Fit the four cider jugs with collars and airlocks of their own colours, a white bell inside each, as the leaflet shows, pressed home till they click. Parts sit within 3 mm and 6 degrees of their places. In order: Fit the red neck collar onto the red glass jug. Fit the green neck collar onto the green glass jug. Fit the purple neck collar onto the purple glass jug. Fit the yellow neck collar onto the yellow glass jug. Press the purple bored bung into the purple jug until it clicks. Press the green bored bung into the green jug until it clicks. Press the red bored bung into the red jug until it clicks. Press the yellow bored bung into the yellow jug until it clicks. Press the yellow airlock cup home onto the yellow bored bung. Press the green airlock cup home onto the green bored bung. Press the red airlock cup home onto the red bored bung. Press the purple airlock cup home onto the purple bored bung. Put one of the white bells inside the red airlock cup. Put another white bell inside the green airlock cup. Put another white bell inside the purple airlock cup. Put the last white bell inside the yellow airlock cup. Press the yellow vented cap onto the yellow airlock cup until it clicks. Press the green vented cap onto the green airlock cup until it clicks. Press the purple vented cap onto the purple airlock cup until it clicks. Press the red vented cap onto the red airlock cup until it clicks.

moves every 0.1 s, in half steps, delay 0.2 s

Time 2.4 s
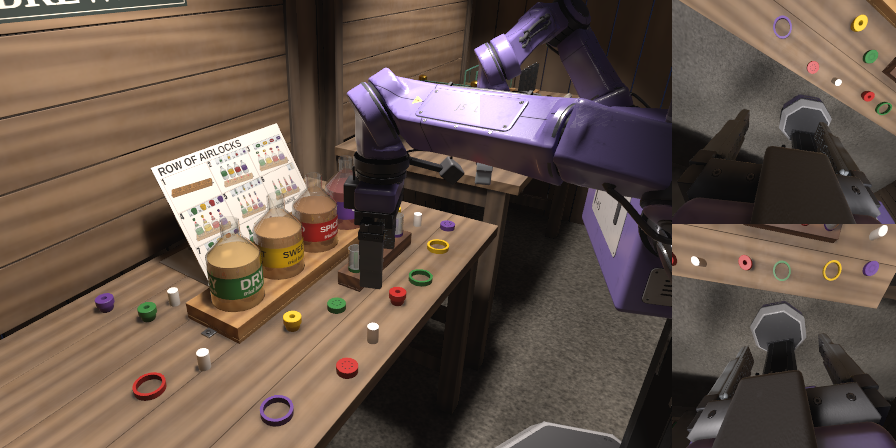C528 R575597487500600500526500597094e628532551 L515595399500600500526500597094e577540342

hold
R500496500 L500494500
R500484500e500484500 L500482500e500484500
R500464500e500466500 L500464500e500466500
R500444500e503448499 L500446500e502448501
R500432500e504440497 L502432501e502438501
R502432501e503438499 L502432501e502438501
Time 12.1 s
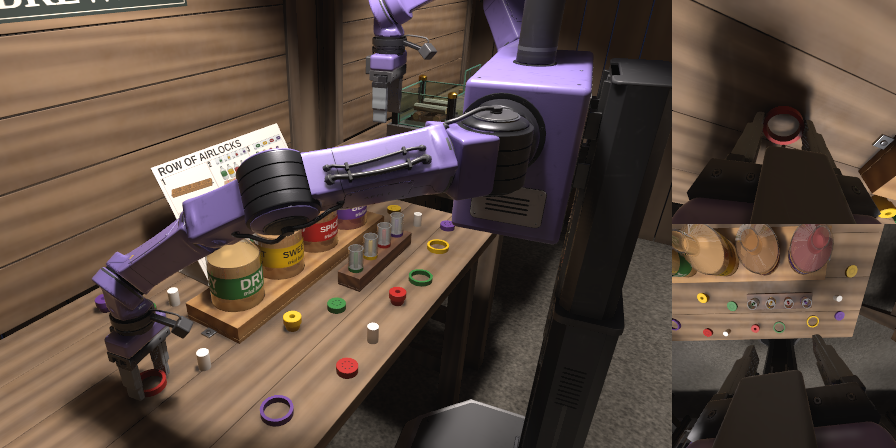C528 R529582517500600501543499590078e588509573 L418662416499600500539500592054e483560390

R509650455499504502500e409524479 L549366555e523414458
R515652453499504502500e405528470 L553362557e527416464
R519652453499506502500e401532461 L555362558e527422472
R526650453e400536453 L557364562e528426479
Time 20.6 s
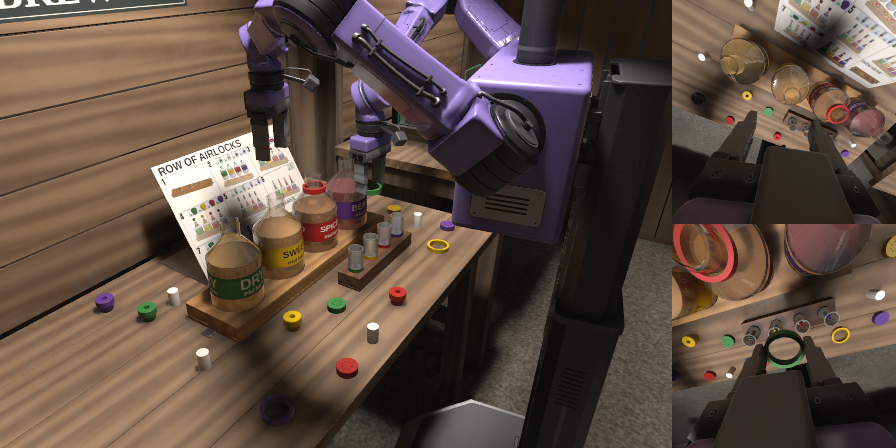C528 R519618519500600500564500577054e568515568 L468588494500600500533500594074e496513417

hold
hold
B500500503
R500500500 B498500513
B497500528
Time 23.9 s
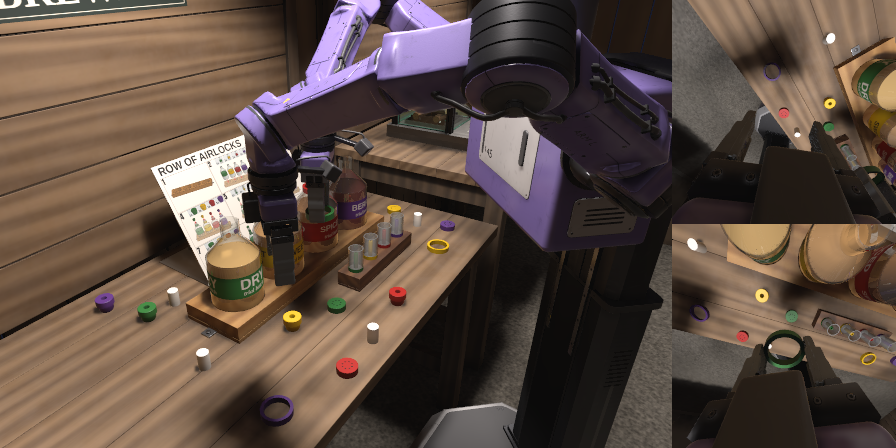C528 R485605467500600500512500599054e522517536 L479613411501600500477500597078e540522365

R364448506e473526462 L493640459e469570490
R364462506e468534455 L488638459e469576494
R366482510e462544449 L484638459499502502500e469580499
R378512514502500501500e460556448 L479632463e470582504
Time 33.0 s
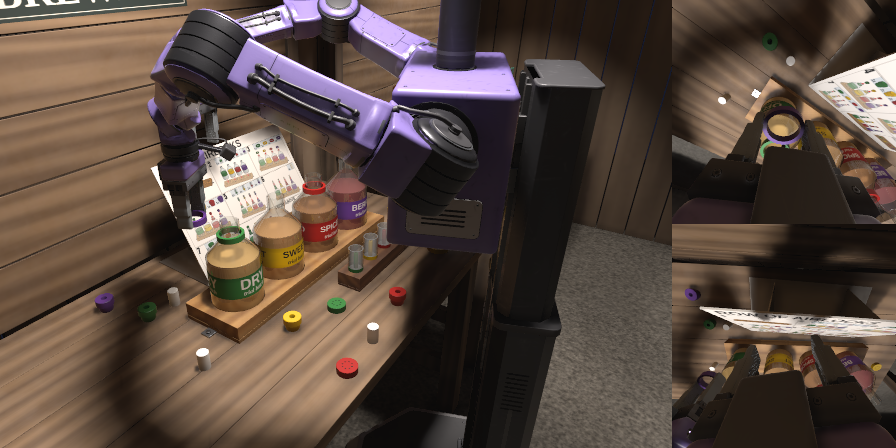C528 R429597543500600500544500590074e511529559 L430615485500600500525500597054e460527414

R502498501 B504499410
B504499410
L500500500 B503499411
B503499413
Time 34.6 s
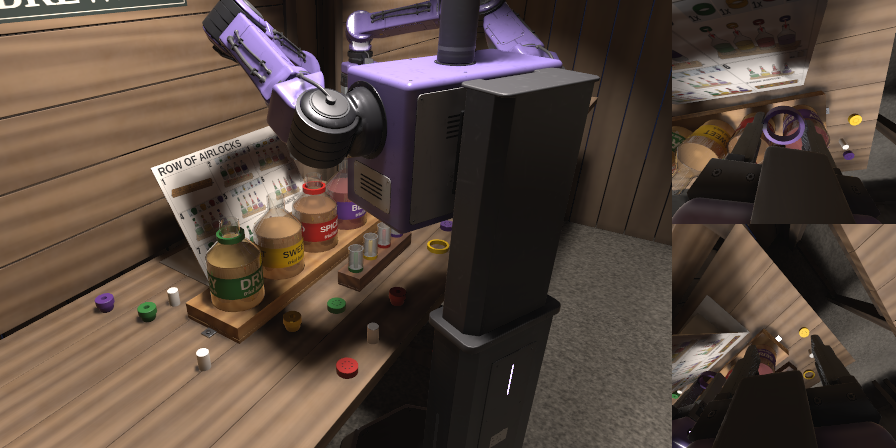C528 R520597610500600500593500538074e591529568 L481615566500600500584500555054e456527494

hold
hold
hold
hold
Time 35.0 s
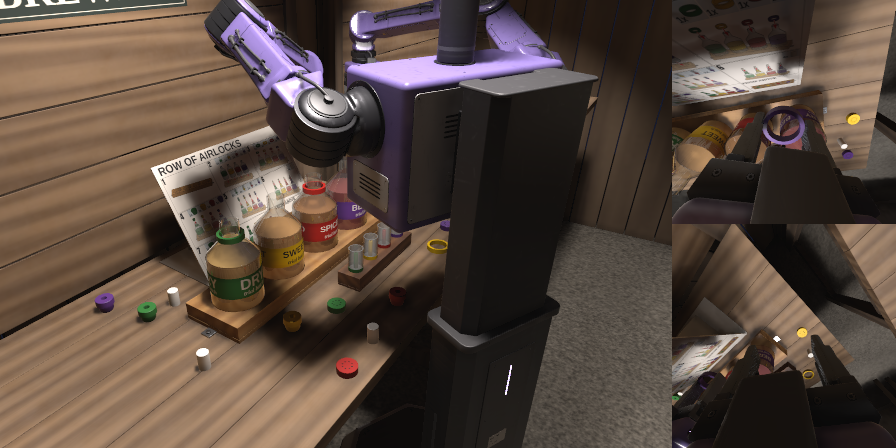C528 R520597611500600500593500537074e591529568 L481615567500600500583500555054e456526494

R508506486500498500500
R518514467500496500504 L500496500
R537532438498488499500 L504482497
R552548415498482499500e572490501 L512460495
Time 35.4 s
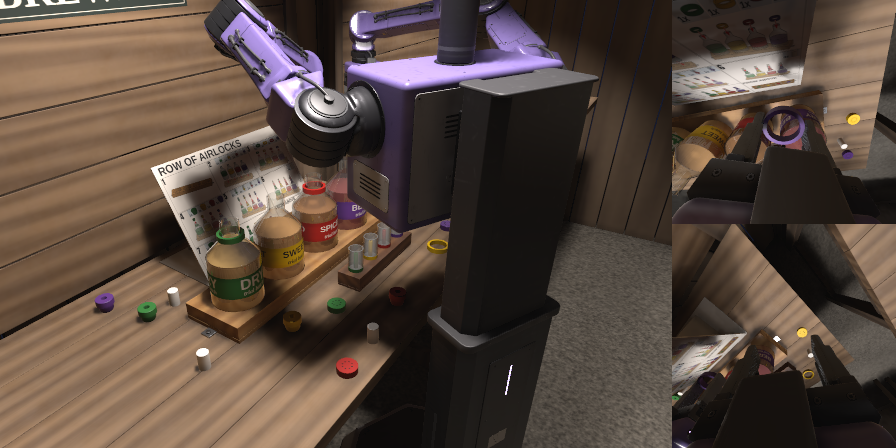C528 R520597609500600500593500538078e592528568 L481615567500600500583500555054e456526494

R562562397497476498500e582494500 L535432487
R567568388497474498500e582502500 L561412477
R568570382495472497500e578506500 L589412467
R568572382495472497500e572510499 L606430458
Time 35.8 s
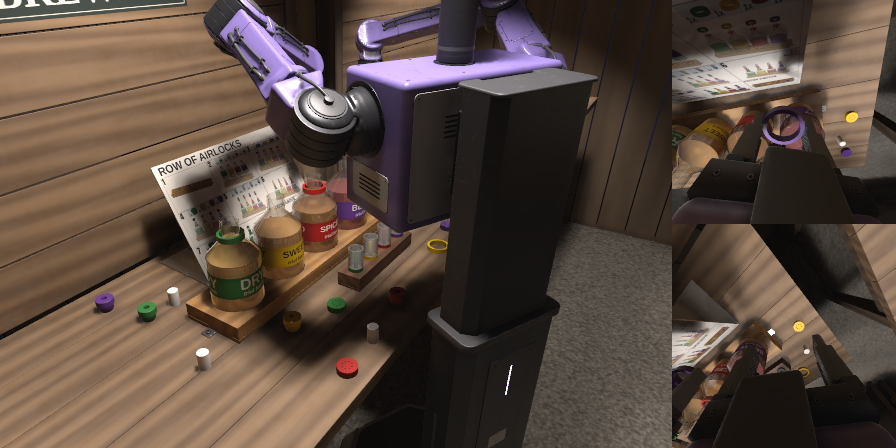C528 R527604598501600500589500545078e603527568 L484609566500600500583500555054e457522492

R568574382495472497500e567514499 L609470456
R569576385495472497500e558518498 L604508457
R569576385495474497500e551520499 L579536466
R568576387495472497500e544522499 L551544478
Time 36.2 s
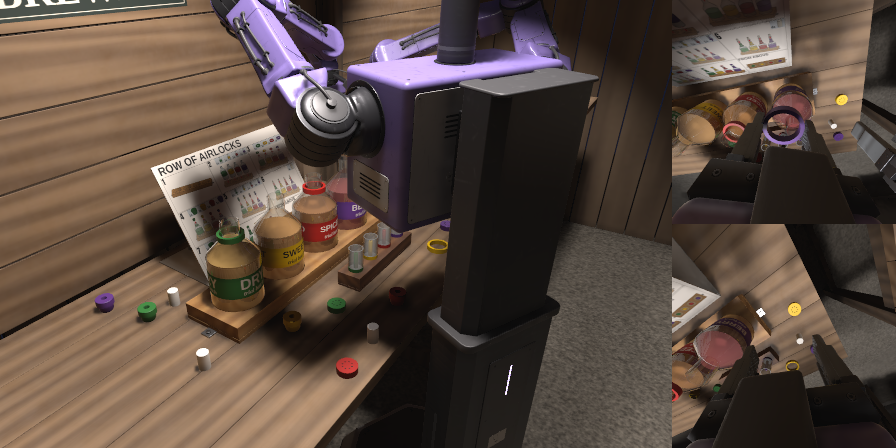C528 R537615581502600498582499558078e614529567 L498600560500600500583500555054e463515490

R568578387495472497500e538524501 L525536489
R566578386497472498500e530526503 L510524494
R568580387497472498500e522530505
R568580387497474496500e513532510
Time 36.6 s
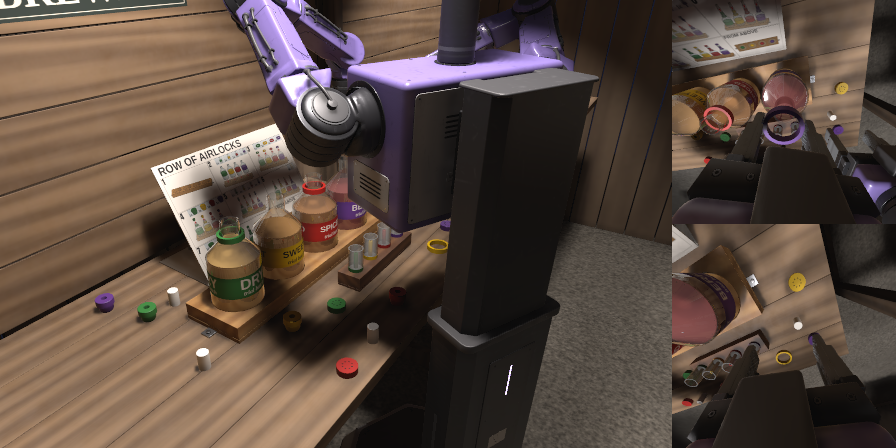C528 R548627565504600496573500569078e620532567 L507605557500600500583500555054e466515492

R568584389497474496500 L500502500
R567586393496474495500
R560590401497474498500
R553588413497476498500e472556521
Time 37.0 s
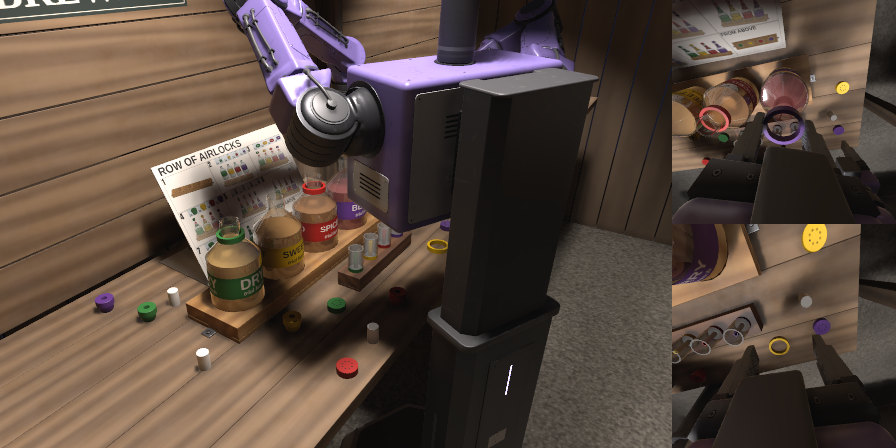C528 R559641546506600496562499579078e621537569 L507606556500600500583500555054e466516492

R539578435497482498500e475556520
R526562457e473548515
R514540476e485532510
R506522490e493518505
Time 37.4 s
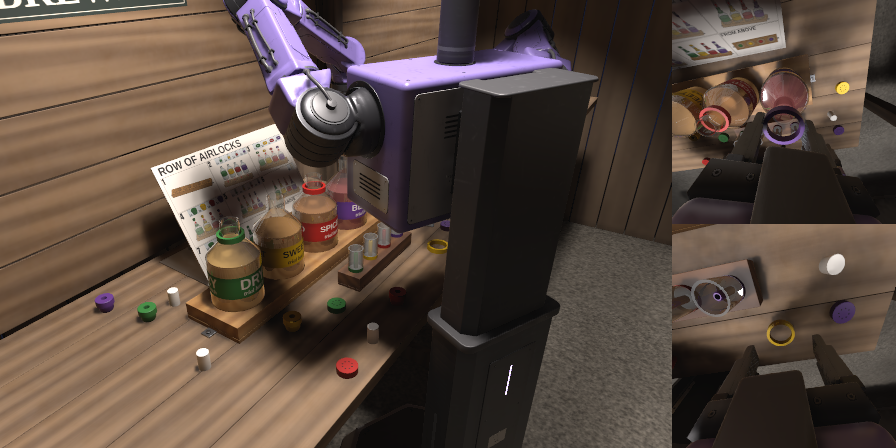C528 R565652536508600495553500585078e616545572 L507606557500600500583500555054e466516492

Re499510502
hold
hold
hold
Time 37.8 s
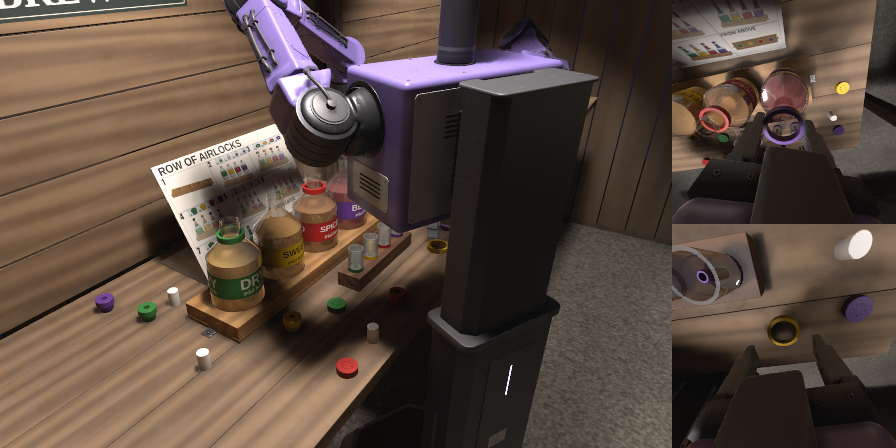C528 R566656534508600495552500585078e615547573 L507606557500600500583500555054e466516492

L500514500
L500530500
L500552500
L500564500
L501570498e503532524
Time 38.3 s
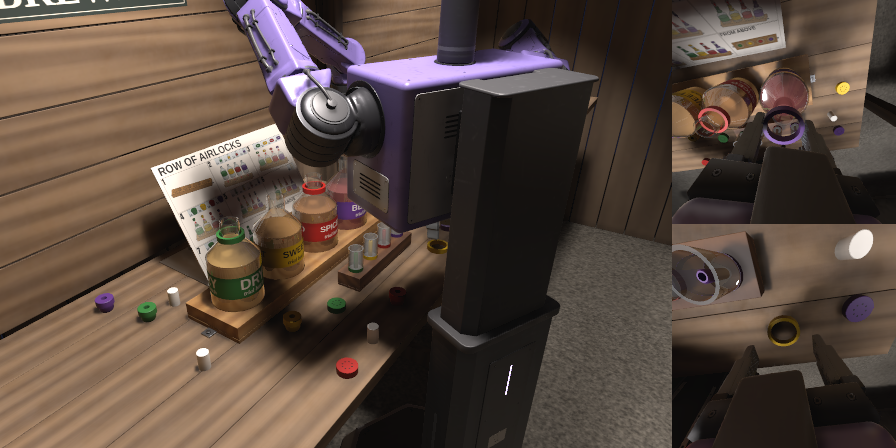C528 R566656534508600495552500585078e615547573 L507610557500600500583500555054e466517494

L501568498e501532523
L501556498
L498542499
L498526499
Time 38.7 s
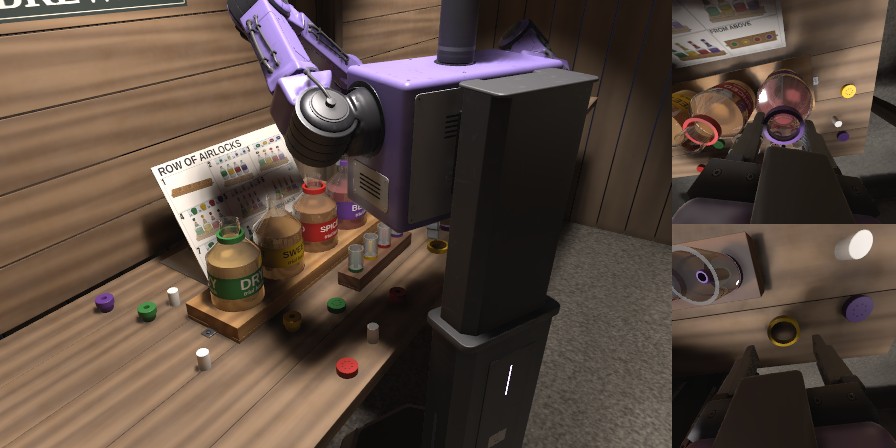C528 R566656534508600495552500585078e615547573 L507619557500600500583500555054e467521497

L500514500
hold
hold
R500512500 L500502500500500500520
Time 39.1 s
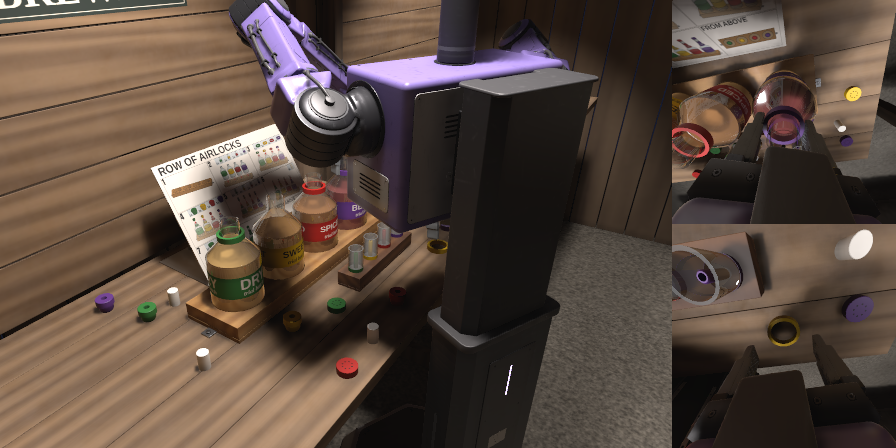C528 R566656533508600495552500585078e615547573 L507623557500600500583500555054e467522498

R500526500
R500548500
R499560502 L500498500
R500560500 L500490500
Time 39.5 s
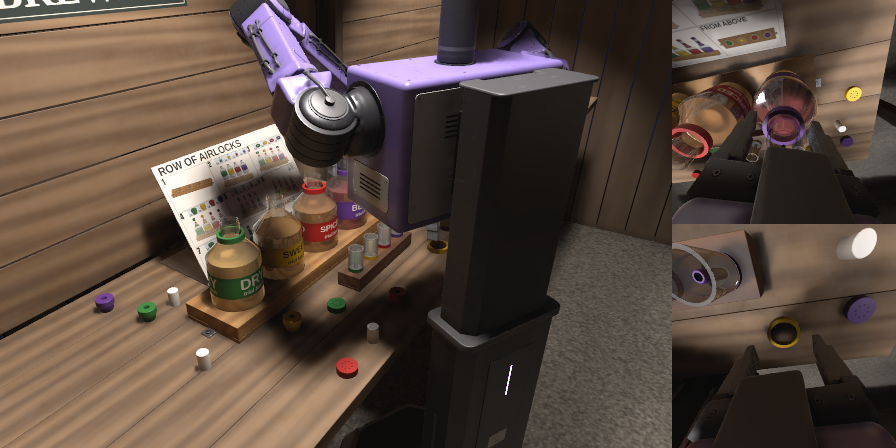C528 R566658534508600495552500585078e614549573 L507623557500600500583500555074e467523498

R500550500502500501500 L500478500
R500534500 L500460500
R500518500502500501460 L500448500
R500508500500500500460 L501446498
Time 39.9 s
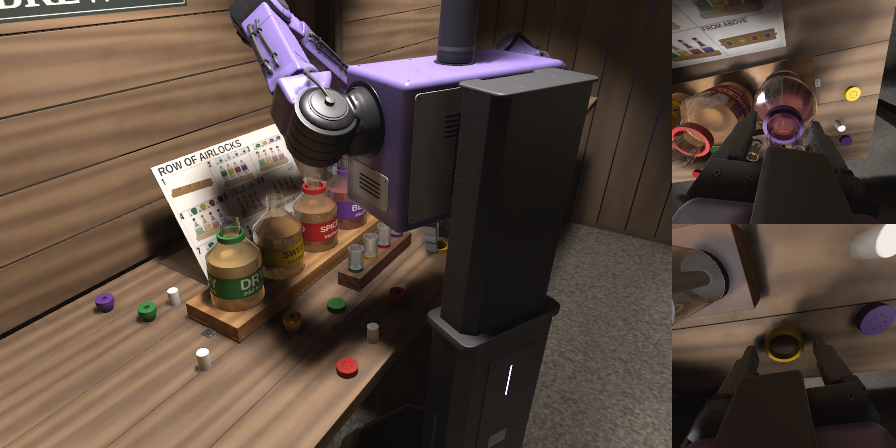C528 R566667534508600495552500585078e610555574 L507621557500600500583500555074e467521497

R500502500500500500460 L501454498e494484485
R500500500500500500490 L501470498
R500500500500500500490 L500484500
R500500500500500500490
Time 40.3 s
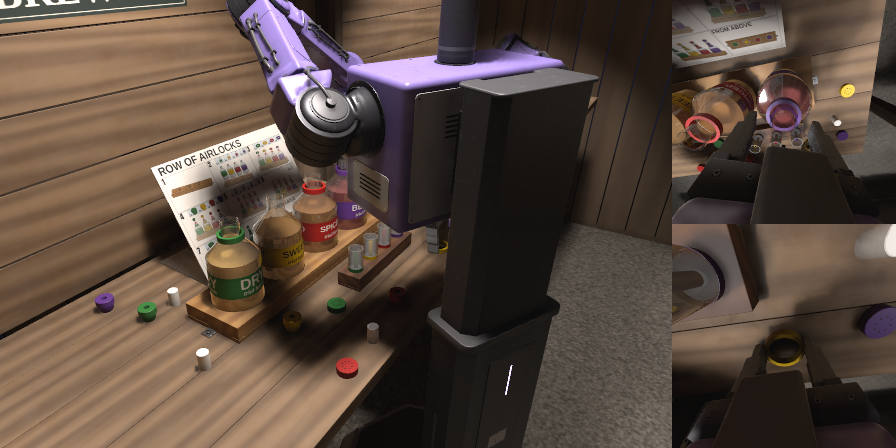C528 R566667534508600495552500585054e610555574 L507614556500600500583500555074e466518495

hold
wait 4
R498490499 L485492498
R497476501 L464486494
R487448507500504500500e516466495 L429474488
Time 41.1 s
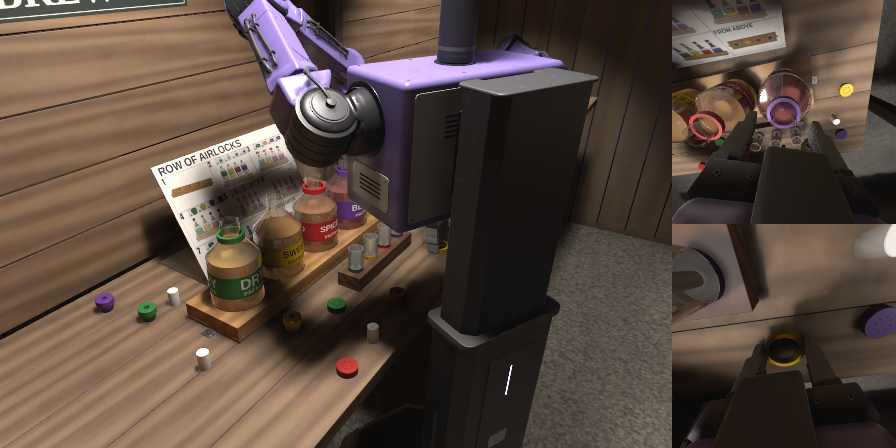C528 R566667534508600495552500585054e610555574 L507613557500600500583500555074e466518495

R475424511500506500500 L396468481
R460398519500510500500 L371464476500502500500e424492435
R452382524500512500500 L357464473e421498428
R447372525500514500500 L351464472e421502424
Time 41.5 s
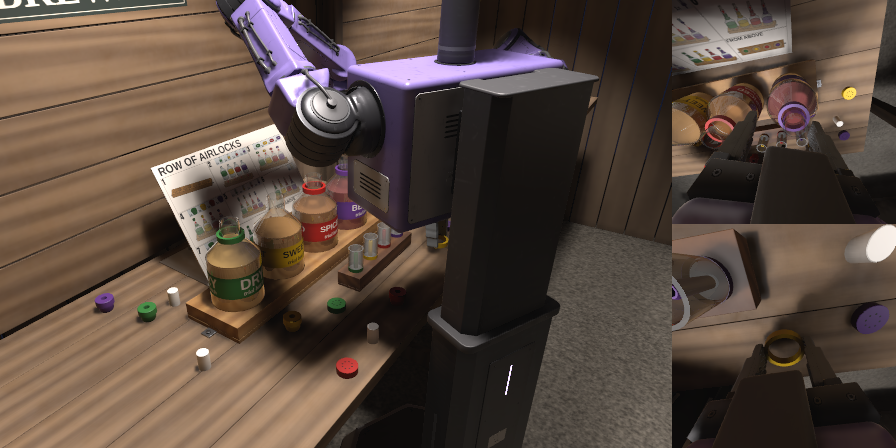C528 R564660535508600495554500584054e612549573 L497609555500600500583500555074e459516488

R444368526500516500500 L349464471e427506425
R441366524498516499500 L350464474499502502500e435508427
R438366525498516499500 L350464474e440512430
R432368519498516499500 L350464474e447514434
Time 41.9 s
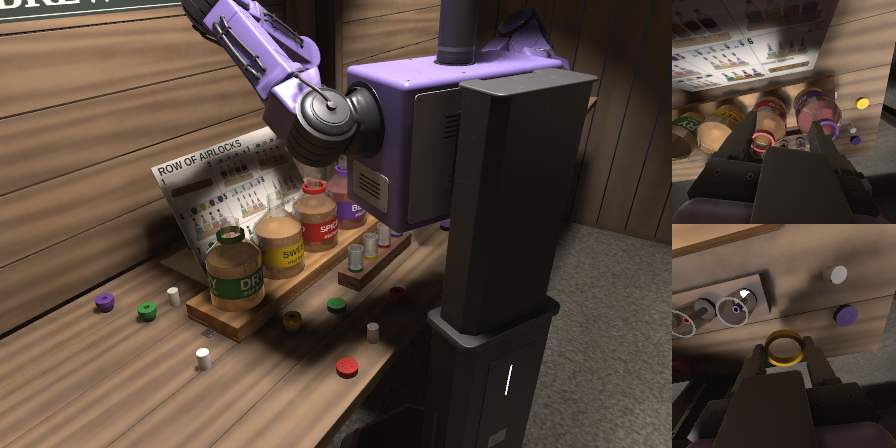C528 R557642539507600495560500580054e615536570 L475604551501600500584499554074e447517477

R427372512500516500500 L350462474e453516437
R419382498500516500500 L350460474e459518443
R413396484500514500500 L354460474500502500500
R420420476 L376466477
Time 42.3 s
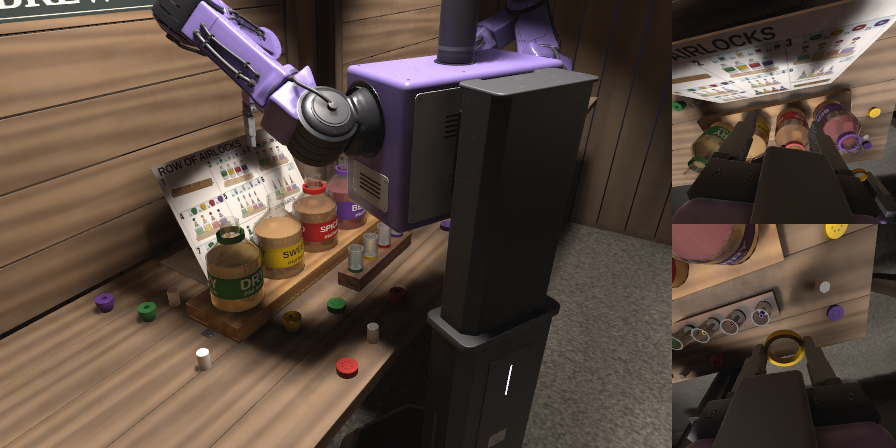C528 R545620542507600494567500574054e613526566 L450597547500600500584500554074e439519467

R433442476498508499500 L402474482
R457466483 L440484489
L468492496499500502500
L489496499
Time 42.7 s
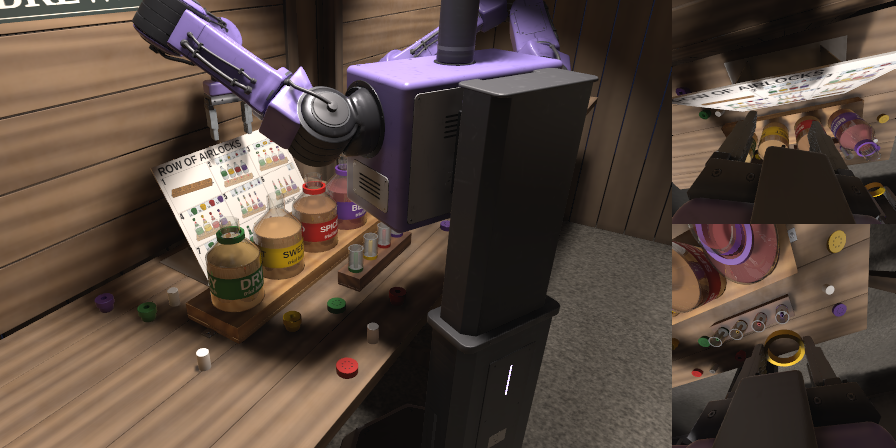C528 R535610539507600494570499571054e604519563 L434593544501600501585499553074e436521462

hold
hold
hold
B500500501
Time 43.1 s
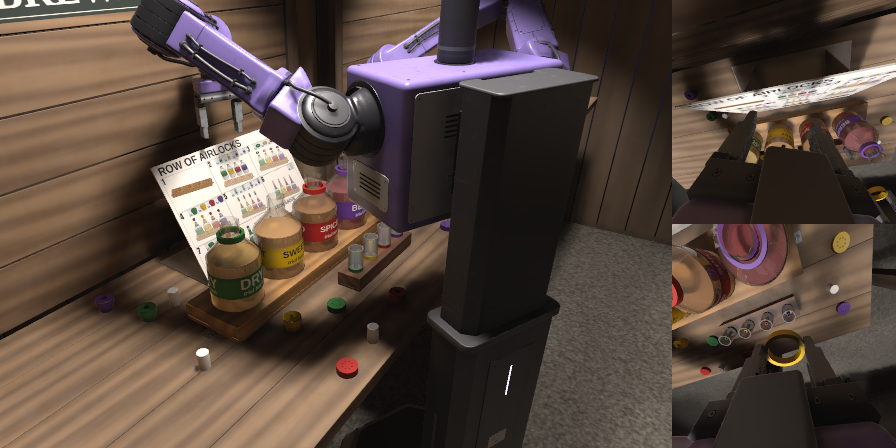C528 R534609538507600493571500571054e603518563 L432593544500600500585500553074e436521461

B501500510
B502500526
R498500499 L498500499 B503500546
R495500497500498500500 B503500561
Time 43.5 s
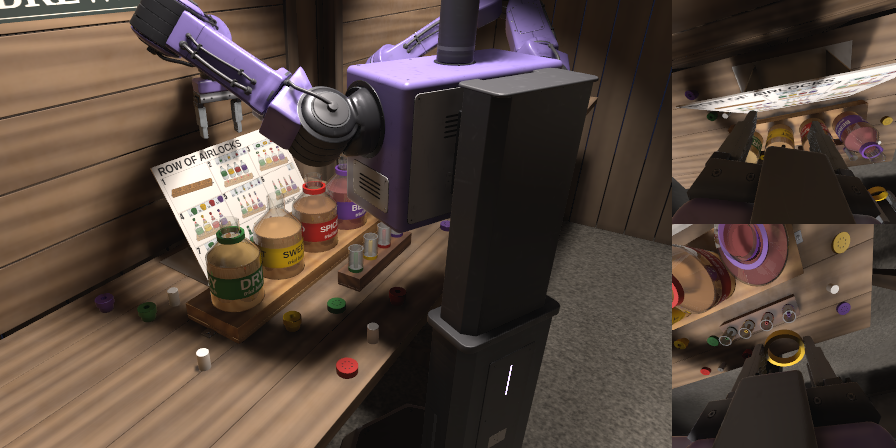C528 R532609538507600493569500572054e600518564 L430592541500600500583500555074e436521459

L494502494 B503500569
B504500570
B504500563
B503500550
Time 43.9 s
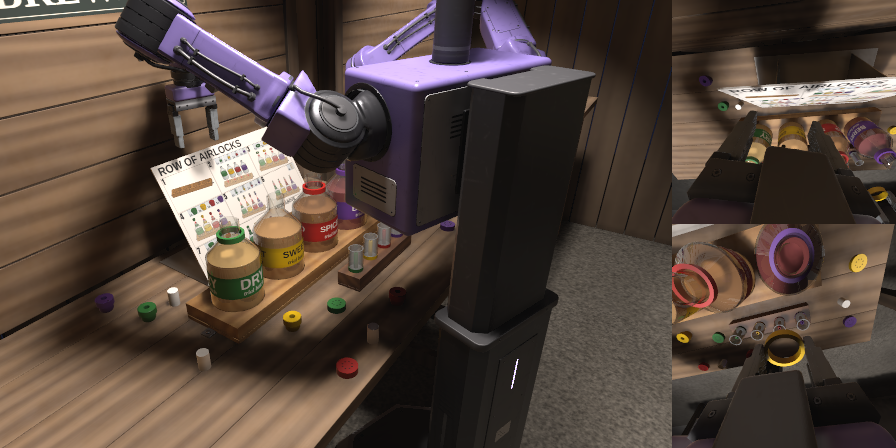C528 R518609533508600494557500582054e579518571 L417593521500600500574500567074e436521438

B502500532
L503498504
R503498502 L504498505
hold
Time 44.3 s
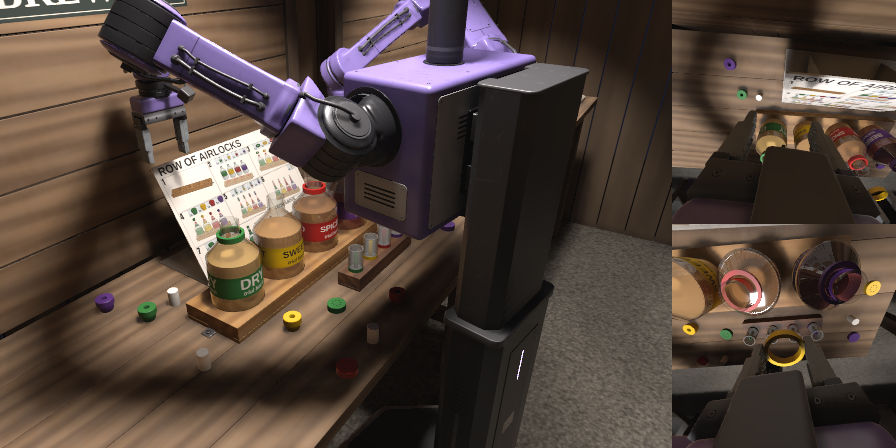C528 R508609529509600496545500589054e566518574 L410593503500600500565500576074e438521426

hold
hold
hold
R487492490 L490514490
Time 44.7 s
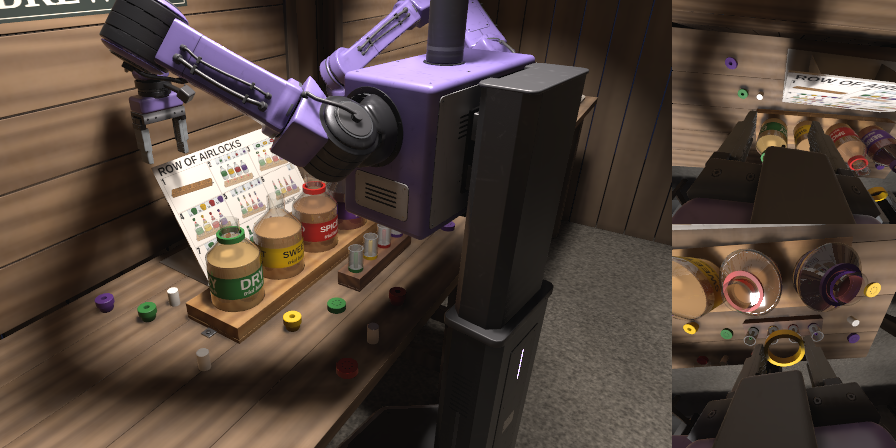C528 R509609529508600495546500589054e567518574 L410593504500600500565500576074e438521427

R472482480 L477532480500502500486
R444470462 L457562462
R419458444e424484455 L438588447500504500500
R398452427e408486444 L426608436500504500500
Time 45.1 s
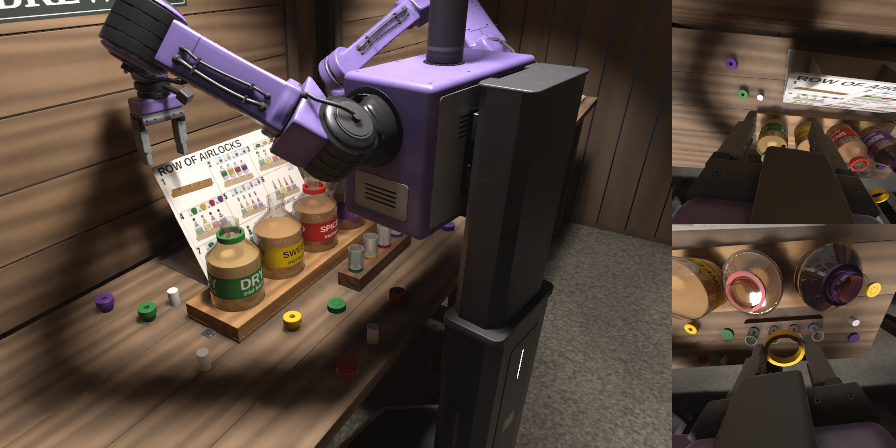C528 R506607527509600495546500589054e564517572 L408596502500600500565500576060e437523426

R389452420e404490435 L420618430500506500500
R385454418e401494427 L423622429500506500500
R386460416e401502422 L423622429500506500500
R386470416e403512419 L423622429500506500500
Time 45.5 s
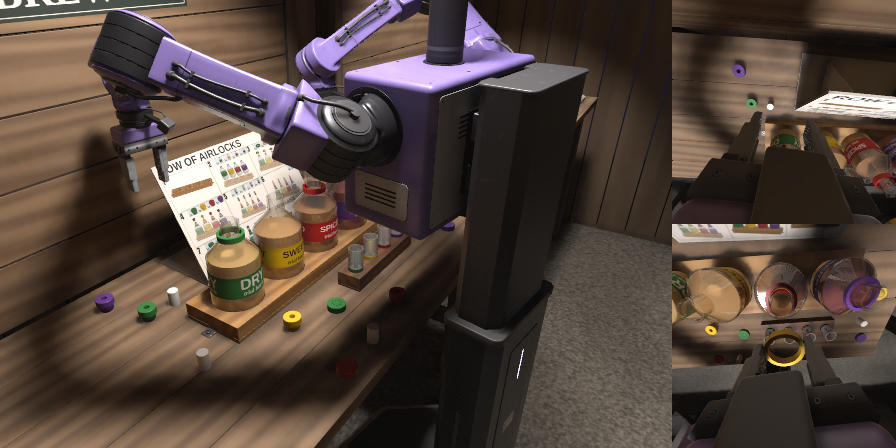C528 R492601518509600496546499589054e550515563 L398610494500600500567500574060e433531422

R387486419e404522417 L422622431500506500500
R398514427e411534425 L422624431501506503500
R414540441e420544437 L423624432501506503500
R443554459e442542456 L428624437501506503500
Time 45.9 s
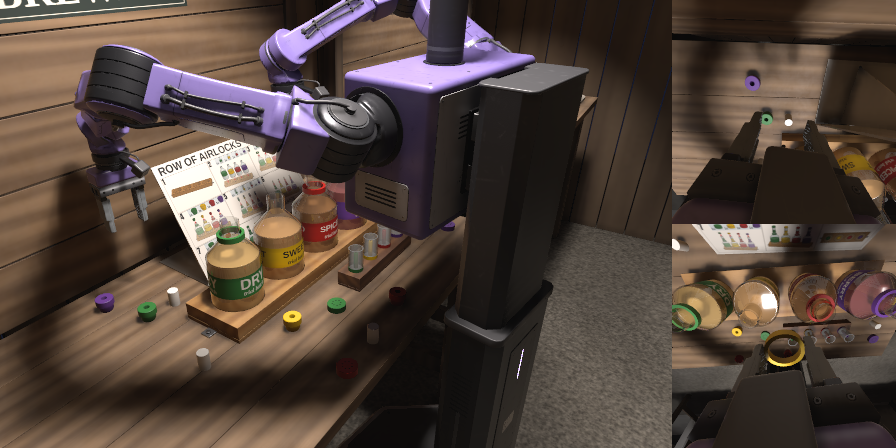C528 R474597505509599496546500589054e536517551 L385631483501600500570499572060e430542421

R465554476e462536474 L436620446
R484540491e479524488 L454602463499504502500
R494524499e489514496 L473580478
L488550493
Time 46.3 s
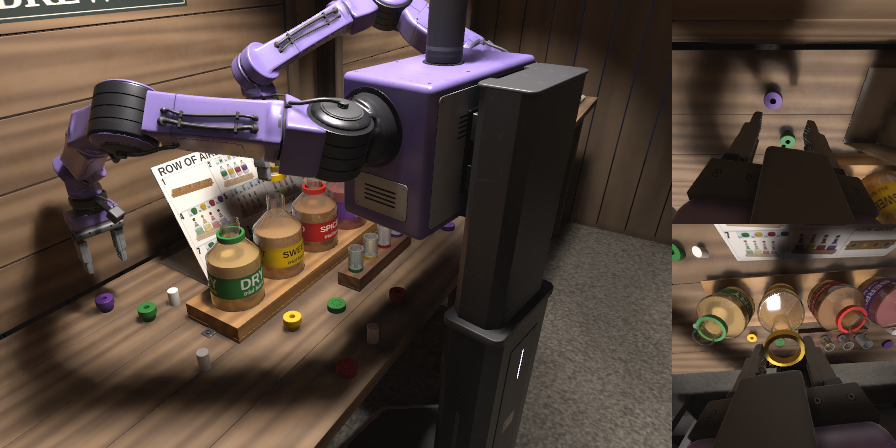C528 R466604499509600496546500589054e528523545 L375649474501600500571500570060e428553423

R502506501
hold
L500502500
R500500500
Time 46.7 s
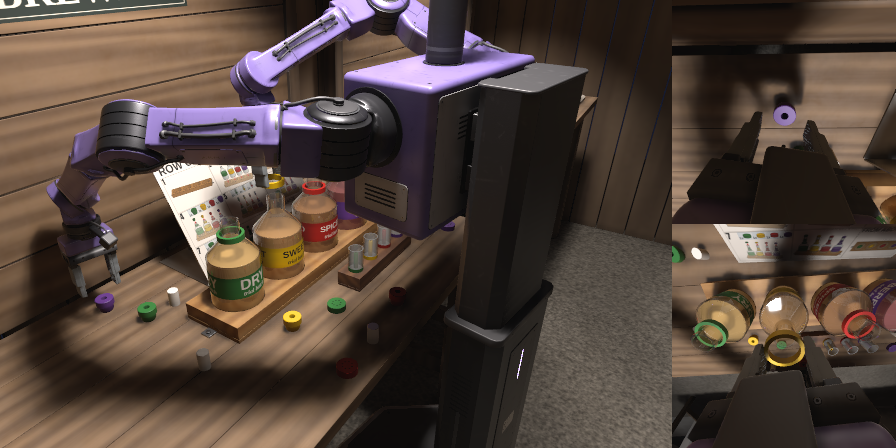C528 R466606499509600495546500589054e528524545 L373655473500600500572500570060e428557426

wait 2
R504512500
R508528498
R510550499
R508564498
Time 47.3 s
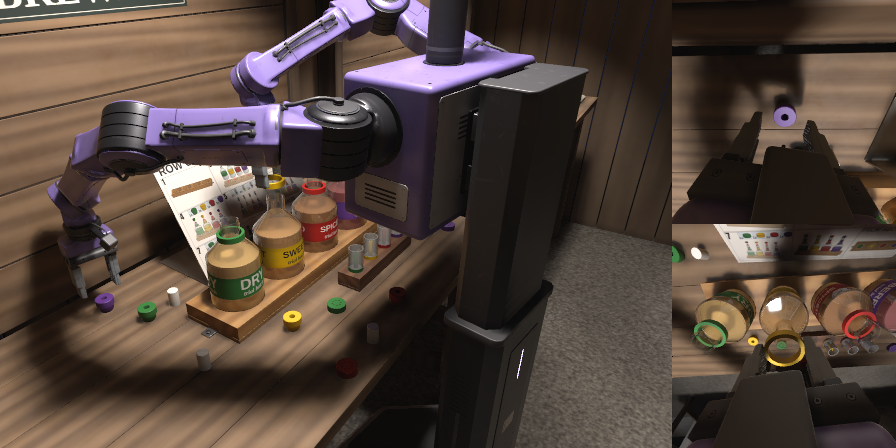C528 R466607499508600495546500589054e528524545 L373655473500600500572500570060e428557426

R505570498e483532502
R503568499e481534501
R500556500e486530501
R500544500e488524500
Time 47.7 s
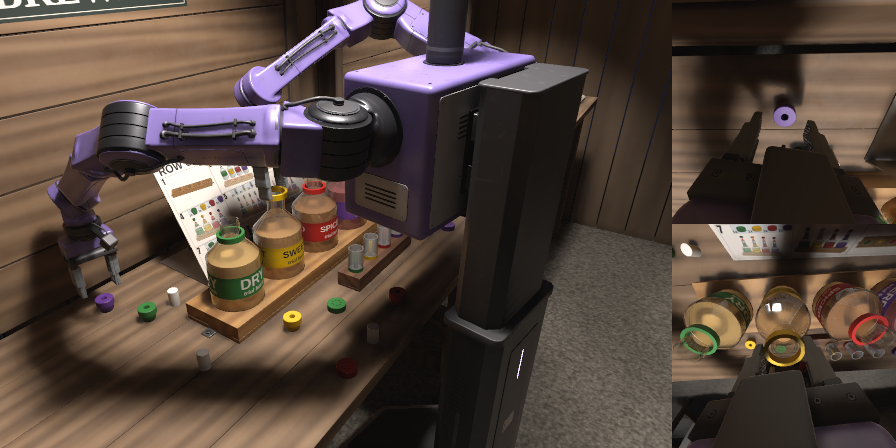C528 R467615499509600495546500589054e526528545 L373655473500600500572500570060e428557426

hold
R500514500
hold
hold
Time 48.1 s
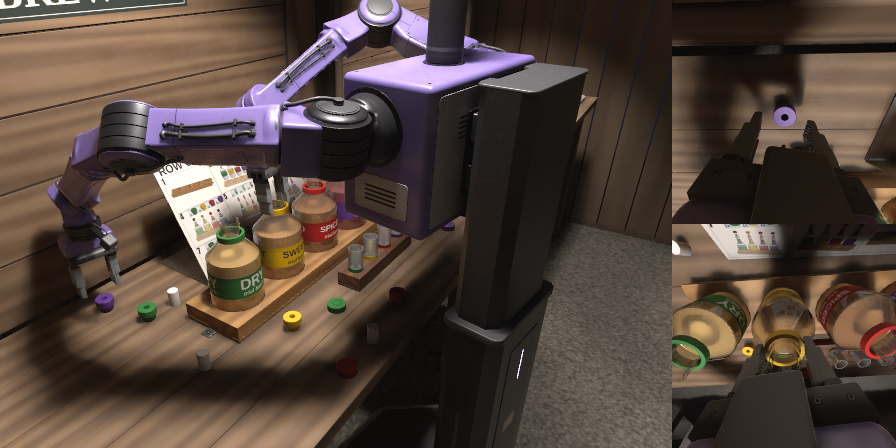C528 R467622499509600495546500589054e524531545 L373655473500600500572500570060e428557426

hold
R500502500500500500520 L502518501
L504536500
L504550500
R500498500 L503552499
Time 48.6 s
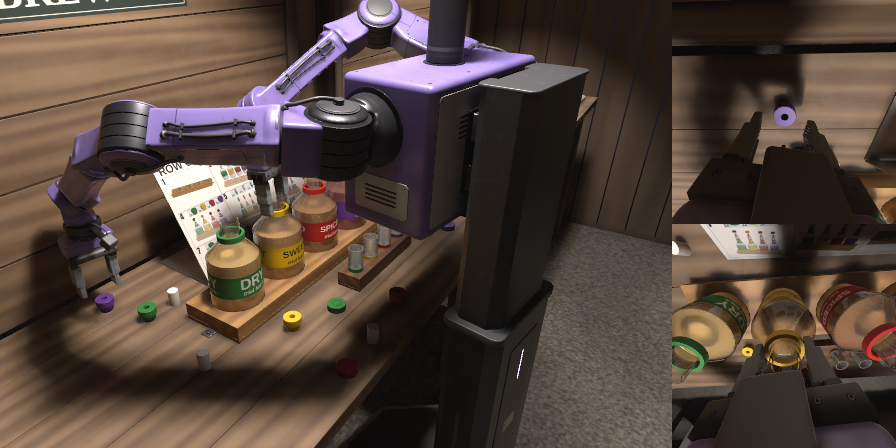C528 R467622499509600495546500589074e524531545 L374657473500600500572500570060e428558426

R500488500 L502538501
R502476501 L500522500502500501460
R502460501 L500508500502500501460
R502448501 L500502500502500501460
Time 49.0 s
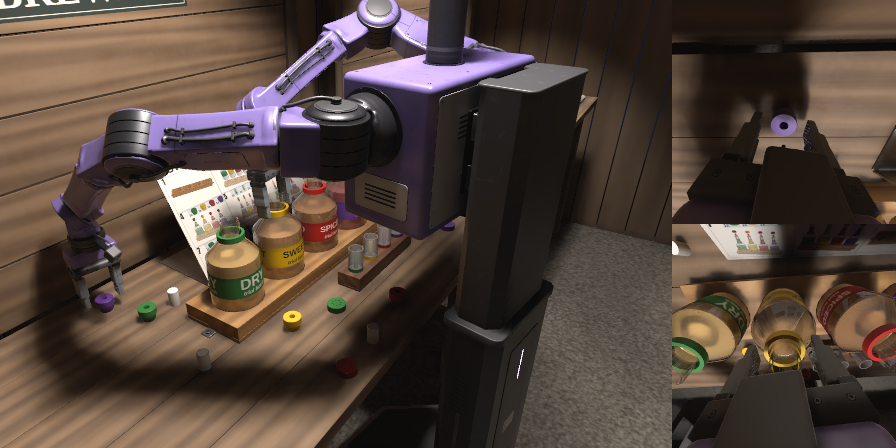C528 R467622499509600495546500589074e524530545 L374663473500600500572500570060e428562429

R500448500 L501500498500500500490
R500454500 L500500500500500500490
L500500500500500500490
hold
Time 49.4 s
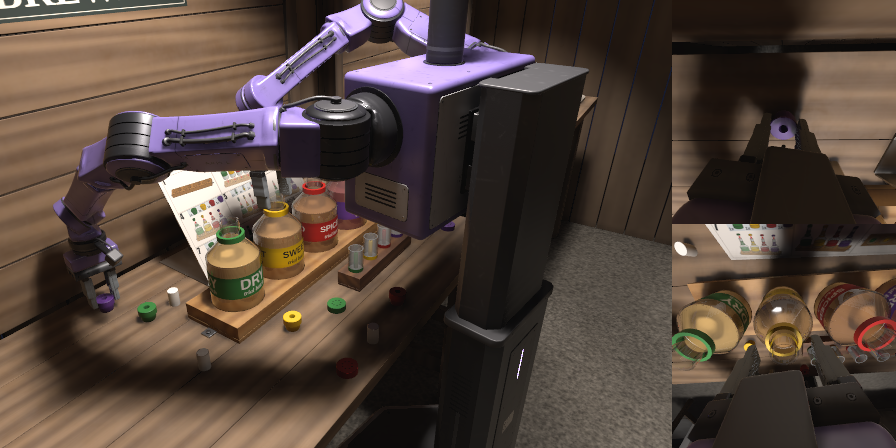C528 R467615499508600495546500589074e526526545 L374664473500600500572500570036e428562429

R500494500
hold
R500498500
hold
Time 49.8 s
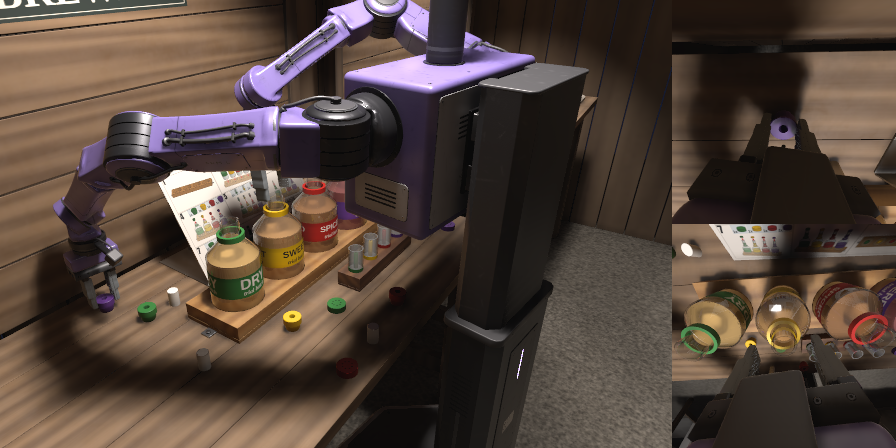C528 R467612499509600495546500589074e527525545 L374664473500600500572500570036e428562429

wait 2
R504494514e507500513 L502490501
R509488533e516496525 L508478502
R518480567502498501500e535490549 L525456512
R527474600e553484566 L548436525
